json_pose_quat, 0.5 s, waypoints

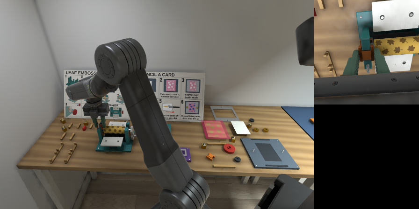R 596 29 116, 0 0 -100, -68 -74 1, 28. Base. Camera -102 252 693, 63 -54 -56, -65 -76 0
{"arm": {"position": [0.596, 0.029, 0.116], "rotation": [0.002, 0.932, -0.363, -0.001], "gripper": 0.028}, "base": [0.000, 0.000, 0.000]}

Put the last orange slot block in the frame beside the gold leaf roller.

{"arm": {"position": [0.597, 0.029, 0.115], "rotation": [0.001, 0.932, -0.363, 0.000], "gripper": 0.043}}
